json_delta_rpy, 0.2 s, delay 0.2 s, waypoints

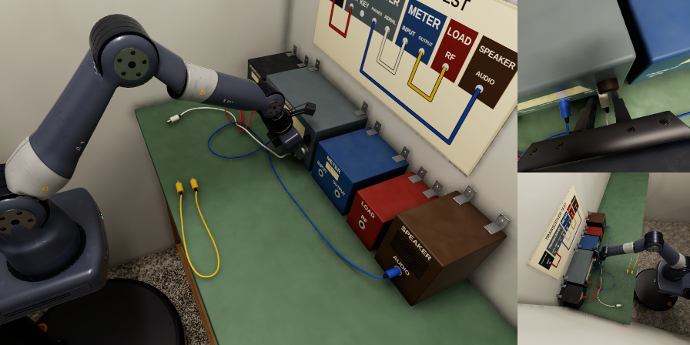R 720 40 57, 48 0 -88, 1 -100 0, 31. Base. Camera 293 -584 730, 31 62 -72, 91 -41 4

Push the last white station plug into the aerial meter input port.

{"arm": {"position": {"x": -0.8, "y": 0.2, "z": 1.5}, "rotation": {"roll": 0.1, "pitch": 0.0, "yaw": 0.4}}, "base": {"forward": 0.5, "left": 0.0, "turn_left": 0.0}}
